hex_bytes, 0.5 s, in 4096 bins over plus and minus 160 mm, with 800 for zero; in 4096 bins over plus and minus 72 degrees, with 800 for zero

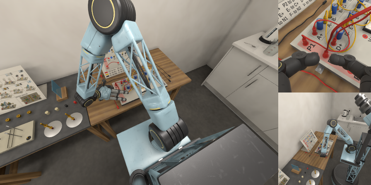R -199 688 500, 44 59 67, 84 0 -54, 18, tips 0 -22 158, 30 123 159, 0 20 160, -30 124 158. Base. Camera 789, 0 83 56, 100 0 0

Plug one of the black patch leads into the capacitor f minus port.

8C46D26D98E458F8CBE1B8008008008008008008008008008008008008008007FF
